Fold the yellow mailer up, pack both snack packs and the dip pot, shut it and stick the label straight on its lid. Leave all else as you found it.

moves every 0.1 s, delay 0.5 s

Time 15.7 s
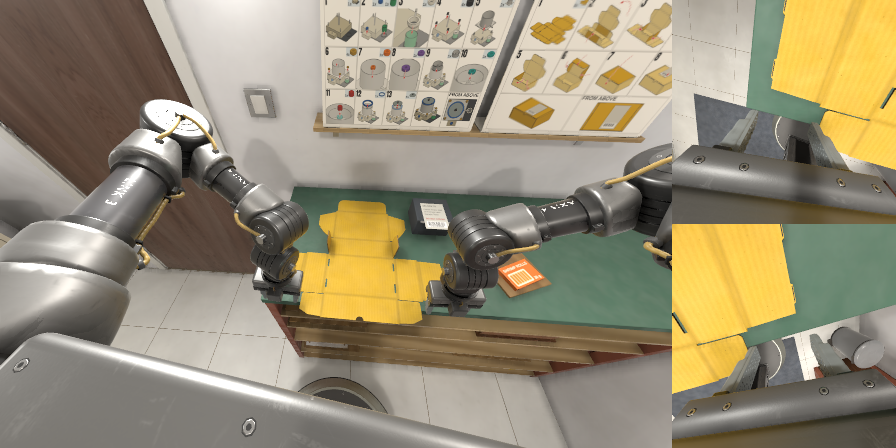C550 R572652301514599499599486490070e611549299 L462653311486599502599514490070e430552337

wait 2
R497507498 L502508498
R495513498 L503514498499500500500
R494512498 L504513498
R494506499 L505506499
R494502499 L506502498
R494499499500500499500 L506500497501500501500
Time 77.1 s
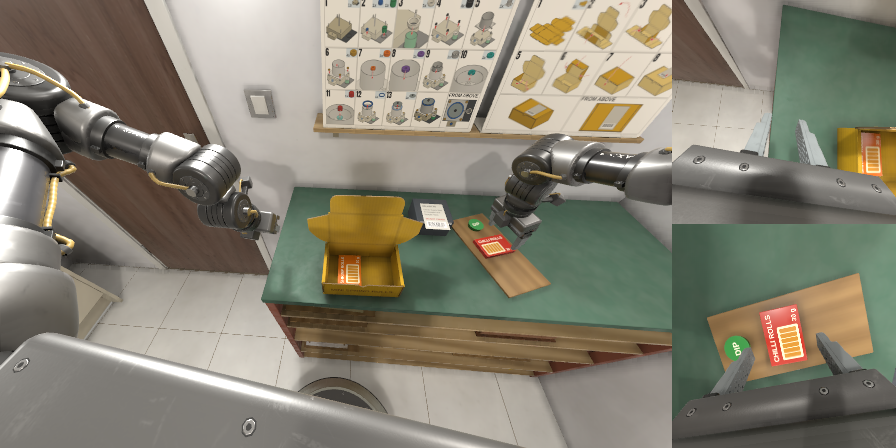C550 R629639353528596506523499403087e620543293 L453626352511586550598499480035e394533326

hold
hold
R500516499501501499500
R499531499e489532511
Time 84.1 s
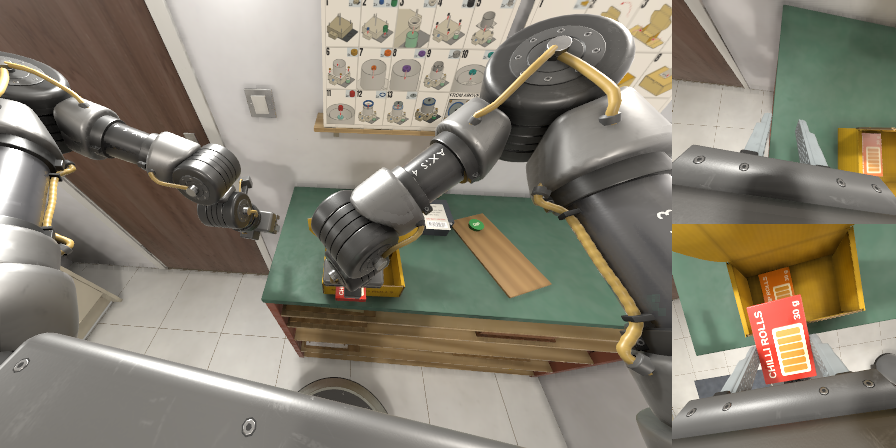C550 R509626309502596529600499494069e551524306 L453626352511586550598499480035e395533325

R501502499
hold
hold
hold
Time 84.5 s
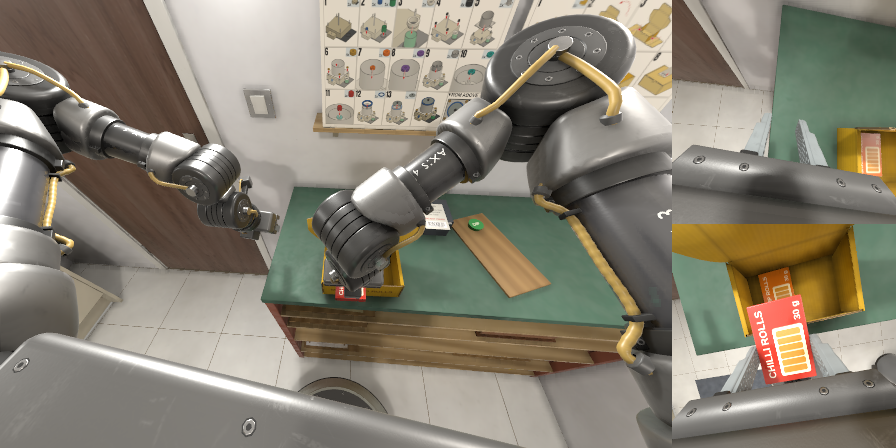C550 R509626309502596529600500494069e551524306 L453626352511586550598499480035e394533325

R500507517
R501514536500499500500
R503521547500499501500
R504525545501499501500
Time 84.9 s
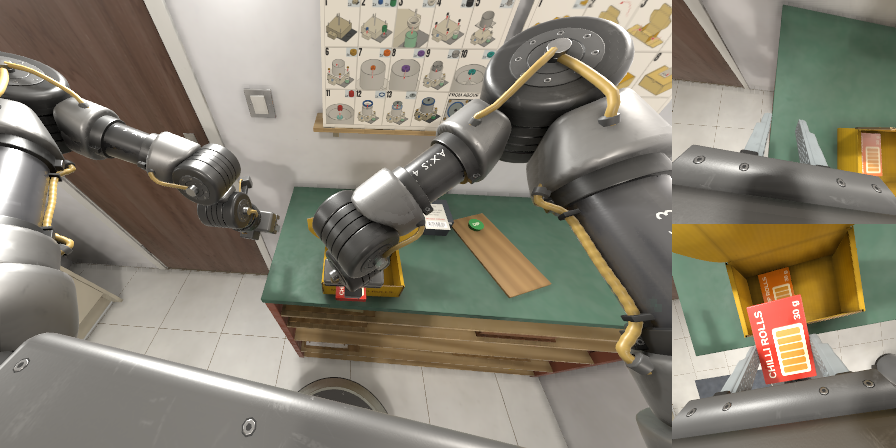C550 R509627309502596529600500494069e551524306 L453626352511586550598499480035e394533325

R502533533
R500539520e503535507
R500538508e499532505
R500532502
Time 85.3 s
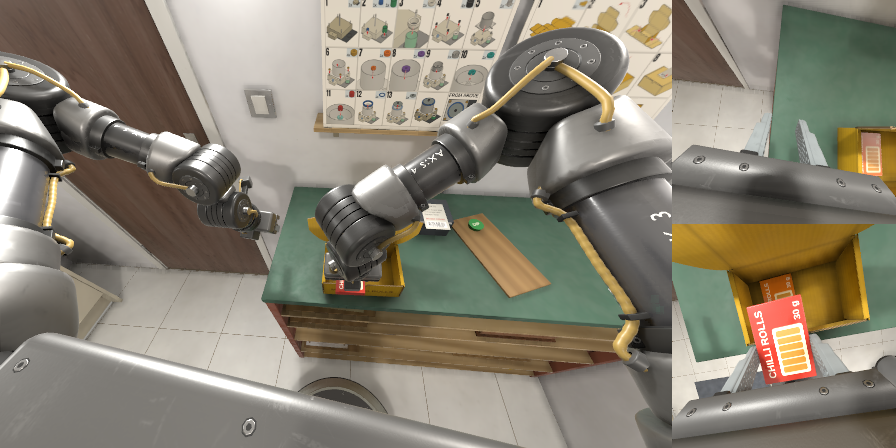C550 R509629316502596529600499494069e554527308 L453626352511586550598499480035e394533326

R500524500
R500518499500500500512e505523502
R501510499
hold
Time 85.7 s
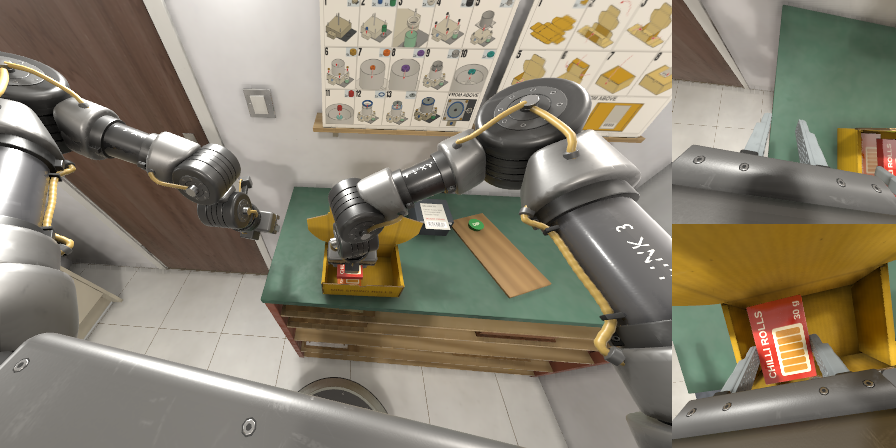C550 R510641330501596529600500495069e557538310 L453626352511586550598499480035e394533325

hold
R499501498
hold
hold
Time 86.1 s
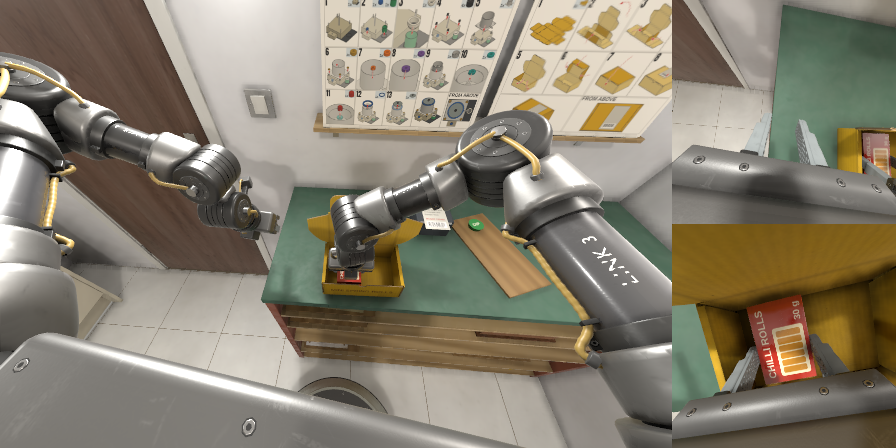C550 R510651331501595530600500495069e557547311 L453626352511586550598499480035e394533325

hold
R500486497
R502470496
R510456495
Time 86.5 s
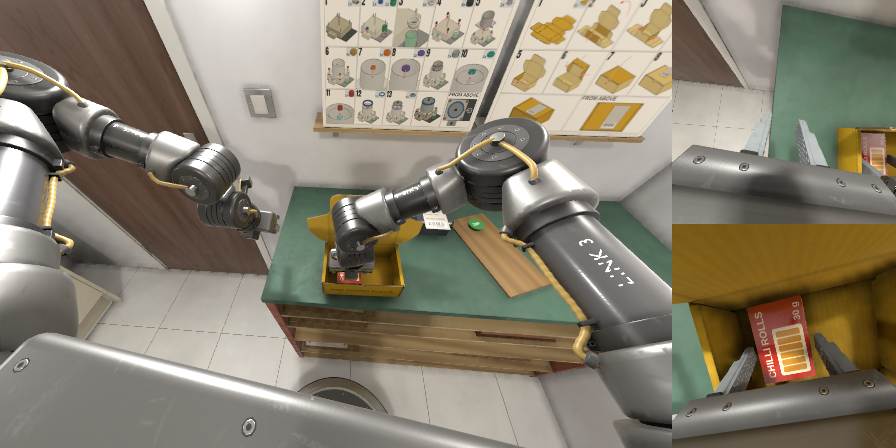C550 R510652331501596530600500495081e557548312 L453626352511586550598499480035e394532325

R521453493
R537461493500501500500
R550474493500502500497e551477493
R559485493e558483490
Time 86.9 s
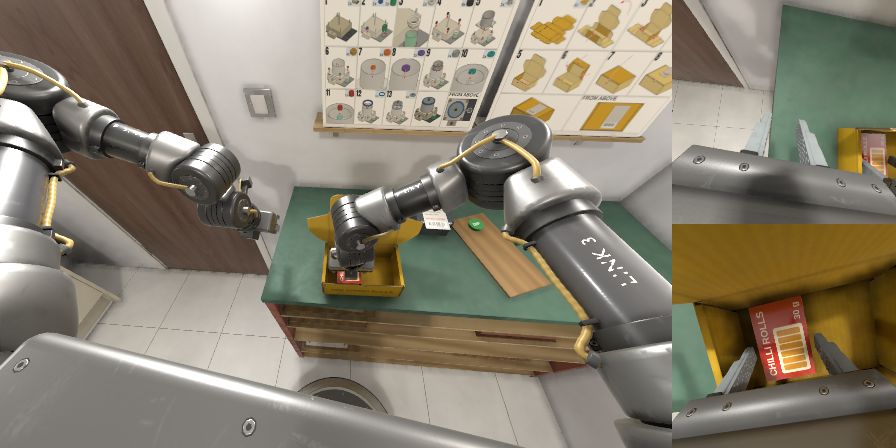C550 R510649331501596530600500495081e557547311 L453626352511586550598499480035e394532325

R561491492500502500500e560492488
R561493492500502500500e562496484
R561493493500502499500
R561494498499502499500
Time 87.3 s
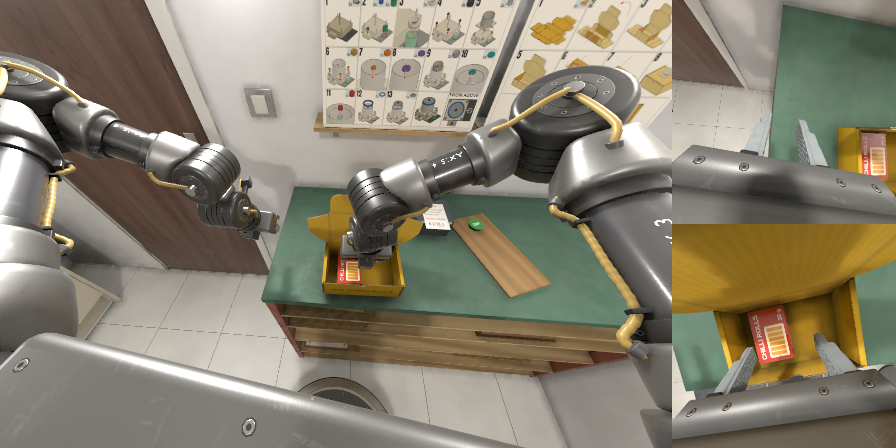C550 R520633329501595530600500495081e567534310 L453626352511586550598499480035e394532325

R560495504499503500497
R558496514500503500500
R555497524
R550499533500502500500e531506481
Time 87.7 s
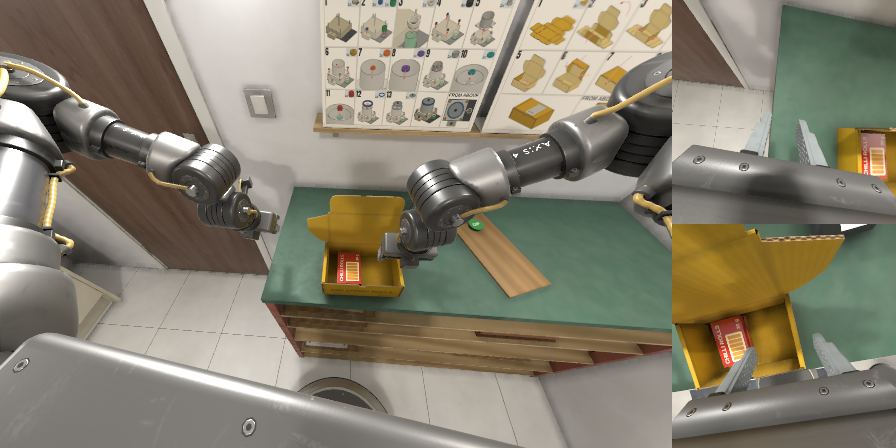C550 R543629326502595530600501492078e589528305 L453626352511586550598499480035e394532325

R547500539500502500500e520508488
R544500542501502499500
R543501542501502499497
R543501542500502500500
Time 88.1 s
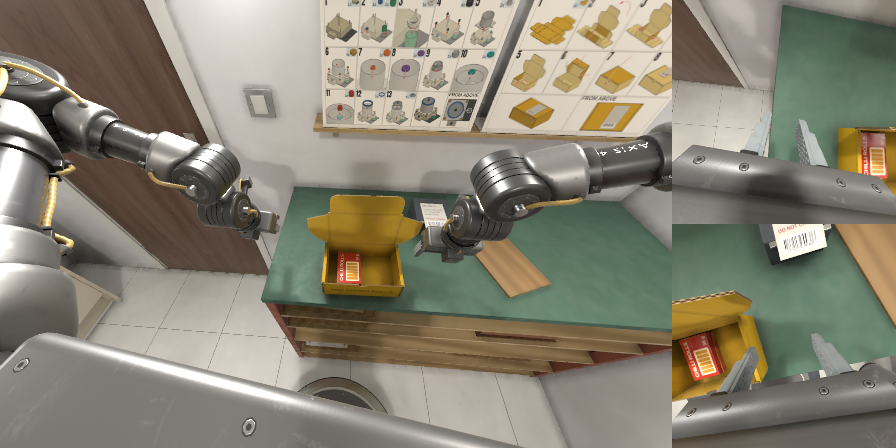C550 R566626330503596529599501489075e612527295 L453626352511586550598499480035e394532325

R544501542500502500500
R544503541501502500500
R544507539501502500500
R545513536501502499500
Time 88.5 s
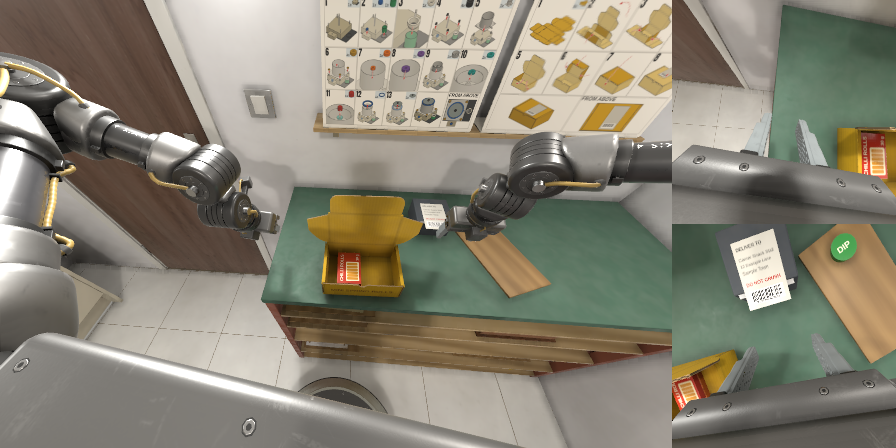C550 R585626345504596529599500487075e623529287 L453626352511586550598499480035e394533325

R546520532501502499496
R545527527501502499500e478539522
R541529521501502500500e475547521
R526521511e481538516
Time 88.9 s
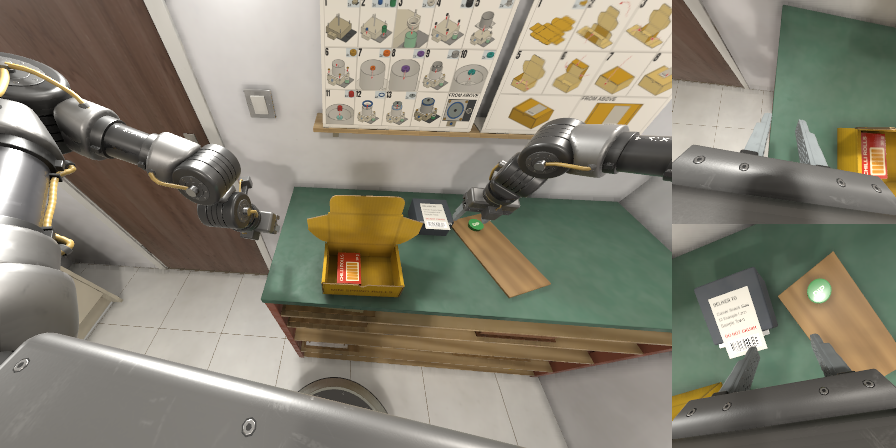C550 R602627362504596529599501484072e624533288 L453626352511586550598499480035e394533325

R510510502
hold
hold
hold
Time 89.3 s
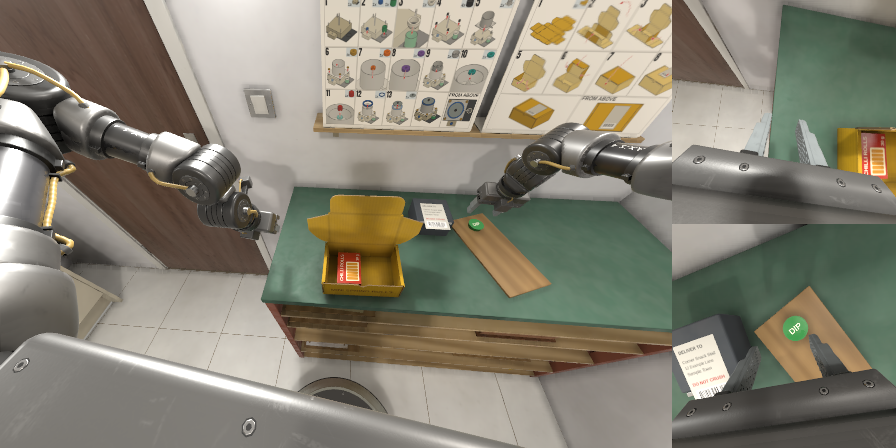C550 R621635374505596529598500481068e620542292 L453626352511586550598499480035e394532325

hold
hold
R499502498499501500500
hold
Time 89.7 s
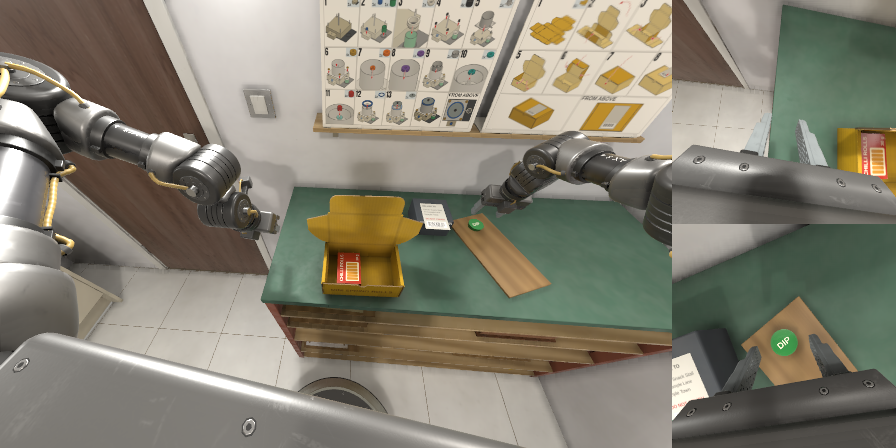C550 R626639376505595529598501481068e618550294 L453626352511586550598499480035e394533325

hold
hold
hold
R497516495
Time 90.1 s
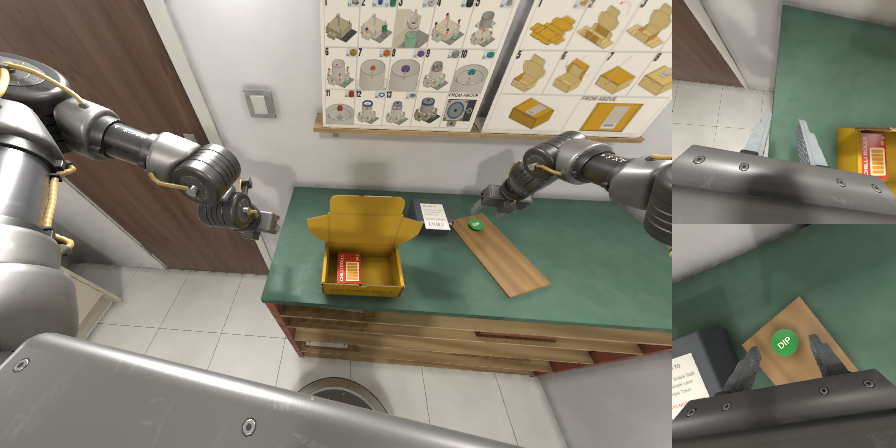C550 R626639376505595529598501481068e618550294 L453626352511586550598499480035e394533325

R495531493501500499500
R495536493
R498529495
R499522496
